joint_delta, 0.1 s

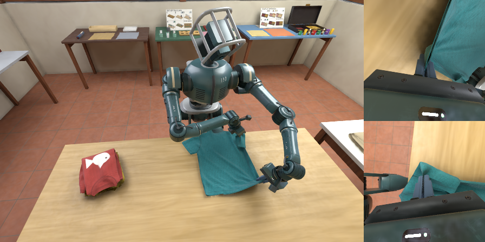R joints 70 1 -90 106 -108 66 -4, 259 177 52, -14 47 -87, 95 30 1, 2. L joints 78 24 -82 48 -81 94 -36, 558 180 32, -28 -24 -93, -82 -45 36, 3. Torso joints 343. Base. Camera 908 -269 842, -71 9 -70, 12 99 1

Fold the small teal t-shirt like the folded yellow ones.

R512508513516515511504499 L503497497499503502595497
